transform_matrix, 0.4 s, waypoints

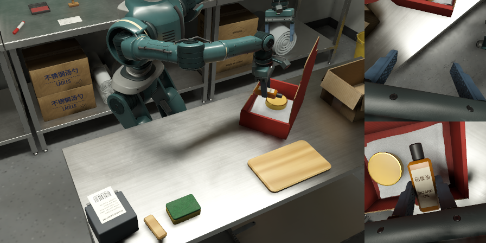R 542 -44 132, 20 0 -98, 4 -100 1, 33. L 496 256 201, 24 -24 -94, -97 -3 -24, 90. Base. Camera 794 -1239 994, -35 67 -65, 89 46 0
right matrix: 0.980 0.044 0.196 0.542 0.045 -0.999 0.001 -0.044 0.196 0.008 -0.981 0.132; gripper: 0.033
left matrix: -0.028 -0.971 0.236 0.496 -0.971 -0.030 -0.239 0.256 0.239 -0.235 -0.942 0.201; gripper: 0.090
base: 0.000 0.000 0.000

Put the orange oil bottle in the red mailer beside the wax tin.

right matrix: 0.979 -0.005 0.204 0.560 -0.004 -1.000 -0.007 -0.017 0.204 0.006 -0.979 0.076; gripper: 0.000
left matrix: -0.026 -0.972 0.235 0.496 -0.970 -0.032 -0.241 0.256 0.241 -0.234 -0.942 0.201
